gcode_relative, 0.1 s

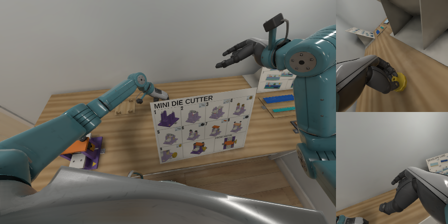R 520 -120 1222, 28 71 -64, 93 -36 0, 44, tips 15 6 124, 15 87 125, 6 44 74. L 540 113 890, 0 0 -100, -30 95 0, 9, tips 15 -35 124, 24 -60 125, 6 -58 124. Base. Camera 109 11 1455, 57 9 -82, 15 -99 0

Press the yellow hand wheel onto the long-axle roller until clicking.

T1 G91 G1 X0.0 Y0.0 Z0.0 A0.0 B0.0 C0.0 S44.5
T2 G91 G1 X0.0 Y-0.1 Z12.5 A-0.3 B0.2 C0.3 S0.0
